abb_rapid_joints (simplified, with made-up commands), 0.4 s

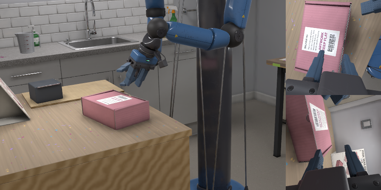R joints -25 -43 105 -118 -34 41, 336 -219 123, 98 -9 -16, 16 -6 99, 50. L joints -35 6 100 18 -85 -77, 426 -109 134, 11 -46 -88, -90 34 -28, 41. Torso joints 829. Base. Camera 1566 650 484, -81 -51 -28, -52 85 -5
T_ROB_R: MoveAbsJ [-24.7,-43.3,104.9,-118.3,-33.7,40.8], v10, fine, tool0;
T_ROB_R: g_MoveTo 50.2;
T_ROB_L: MoveAbsJ [-34.6,6.2,100.3,18.5,-85.4,-77.4], v10, fine, tool0;
T_ROB_L: g_MoveTo 40.7;
Set_torso [829.2];
Set_base [0.0,0.0,0.0];

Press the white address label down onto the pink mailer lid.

T_ROB_R: MoveAbsJ [-23.8,-44.3,107.5,-117.1,-32.4,39.0], v40, fine, tool0;
T_ROB_L: MoveAbsJ [-22.2,-5.8,113.8,29.1,-83.3,-91.7], v300, fine, tool0;
T_ROB_L: g_MoveTo 50.1;
Set_base [-0.1,0.1,0.0];
